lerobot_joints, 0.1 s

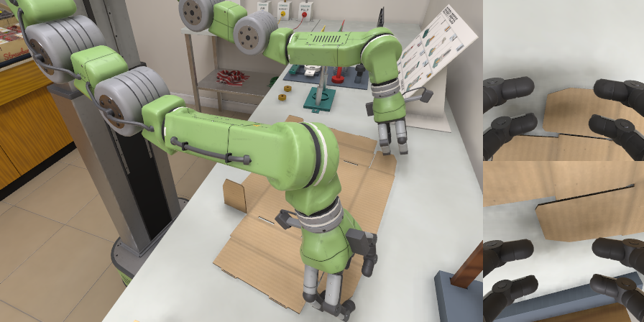R joints 3 25 31 42 158 88 70, 728 -215 884, 41 4 -91, 13 99 10, 47, tips 19 -32 131, 18 31 130, -18 32 130, -18 -32 131. L joints 3 25 37 34 160 84 -110, 731 213 883, 41 -5 -91, 12 -99 11, 48, tips 18 32 130, 18 -32 131, -18 -31 131, -18 31 130. Torso joints 736. Base. Camera 715 -486 1319, -43 66 -62, 85 53 -3
{"right_j1.pos": 3.0, "right_j2.pos": 25.5, "right_j3.pos": 31.1, "right_j4.pos": 41.8, "right_j5.pos": 158.0, "right_j6.pos": 88.1, "right_j7.pos": 69.8, "right_grip.pos": 37, "right_thumb_x.pos": 18.5, "right_thumb_y.pos": -31.7, "right_thumb_z.pos": 130.8, "right_index_x.pos": 18.4, "right_index_y.pos": 31.4, "right_index_z.pos": 130.5, "right_middle_x.pos": -18.4, "right_middle_y.pos": 31.6, "right_middle_z.pos": 130.3, "right_ring_x.pos": -18.4, "right_ring_y.pos": -31.7, "right_ring_z.pos": 130.7, "left_j1.pos": 2.9, "left_j2.pos": 24.5, "left_j3.pos": 37.4, "left_j4.pos": 33.6, "left_j5.pos": 159.9, "left_j6.pos": 84.2, "left_j7.pos": -109.5, "left_grip.pos": 38, "left_thumb_x.pos": 18.1, "left_thumb_y.pos": 31.8, "left_thumb_z.pos": 130.2, "left_index_x.pos": 18.4, "left_index_y.pos": -32.0, "left_index_z.pos": 130.8, "left_middle_x.pos": -18.4, "left_middle_y.pos": -31.3, "left_middle_z.pos": 130.5, "left_ring_x.pos": -18.4, "left_ring_y.pos": 31.4, "left_ring_z.pos": 130.2, "t1.pos": 736.1, "forward.pos": 0.0, "left.pos": 0.0, "turn_left.pos": 0.0}

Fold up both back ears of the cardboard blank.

{"right_j1.pos": 2.8, "right_j2.pos": 25.0, "right_j3.pos": 31.1, "right_j4.pos": 42.4, "right_j5.pos": 157.8, "right_j6.pos": 87.7, "right_j7.pos": 70.5, "right_grip.pos": 38, "right_thumb_x.pos": 18.5, "right_thumb_y.pos": -31.7, "right_thumb_z.pos": 130.8, "right_index_x.pos": 18.4, "right_index_y.pos": 31.5, "right_index_z.pos": 129.9, "right_middle_x.pos": -18.4, "right_middle_y.pos": 31.6, "right_middle_z.pos": 130.2, "right_ring_x.pos": -18.4, "right_ring_y.pos": -31.5, "right_ring_z.pos": 130.6, "left_j1.pos": 2.8, "left_j2.pos": 24.1, "left_j3.pos": 37.4, "left_j4.pos": 34.0, "left_j5.pos": 160.0, "left_j6.pos": 83.7, "left_j7.pos": -109.3, "left_grip.pos": 38, "left_thumb_x.pos": 18.1, "left_thumb_y.pos": 31.9, "left_thumb_z.pos": 130.2, "left_index_x.pos": 18.4, "left_index_y.pos": -32.5, "left_index_z.pos": 130.6, "left_middle_x.pos": -18.4, "left_middle_y.pos": -31.2, "left_middle_z.pos": 130.0, "left_ring_x.pos": -18.4, "left_ring_y.pos": 32.3, "left_ring_z.pos": 130.4, "t1.pos": 736.1, "forward.pos": 0.0, "left.pos": 0.0, "turn_left.pos": 0.0}
